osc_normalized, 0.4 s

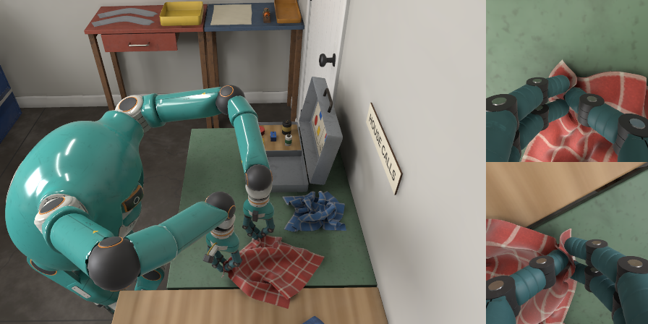R 465 -158 65, 0 -1 -100, -97 26 0, 0, tips 0 -8 146, 12 6 147, -12 5 147. L 536 -4 27, 0 0 -100, 99 -13 0, 0, tips 0 7 146, 12 -6 147, -12 -5 146. Base. Camera 649 -796 1014, -14 74 -66, 98 17 -2

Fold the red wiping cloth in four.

[0.237, 0.062, 0.398, 0.001, 0.000, 0.342, 1.00, 0.000, 0.000, 0.000, 0.000, 0.000, 0.000, 0.000, 0.000, 0.000, 0.010, 0.118, 0.437, -0.001, -0.002, 0.058, 1.00, 0.000, 0.000, 0.000, 0.000, 0.000, 0.000, 0.000, 0.000, 0.000, 0.000, 0.000, 0.000]
